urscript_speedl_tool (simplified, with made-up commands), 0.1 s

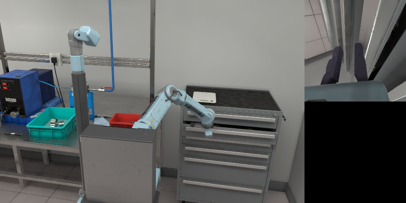R 371 831 1632, 12 82 56, -13 -54 83, 23. Base. Camera 899, 0 35 94, 100 -1 0

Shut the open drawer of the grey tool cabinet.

speedl(in_tool([-0.024, 0.074, 0.052, 0.00, 0.00, 0.00]), a=5)
rq_move(170)
set_base([0.000, 0.000, 0.00])
